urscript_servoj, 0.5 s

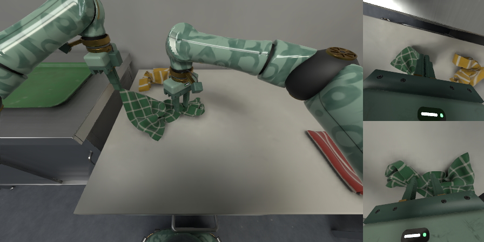R joints 112 8 -90 77 132 -112 63, 568 1 874, -1 1 -100, -67 74 1, 35. L joints 107 36 -70 82 143 -143 11, 604 232 941, -1 0 -100, 100 0 -1, 2. Torso joints 168. Base. Head 0 50. Camera 225 0 1194, 64 0 -77, 0 -100 0
servoj([1.9601, 0.1467, -1.5731, 1.3466, 2.2987, -1.9500, 1.0991]) # right
rq_move(175) # right
servoj([1.8668, 0.6316, -1.2173, 1.4348, 2.4996, -2.4932, 0.1989]) # left
rq_move(251) # left
set_torso([0.168])
set_base([0.000, 0.000, 0.0000])
set_head([-0.0009, 0.8725])

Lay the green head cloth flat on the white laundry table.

servoj([1.9922, 0.0949, -1.5755, 1.4329, 2.3299, -1.9399, 1.1563]) # right
rq_move(248) # left
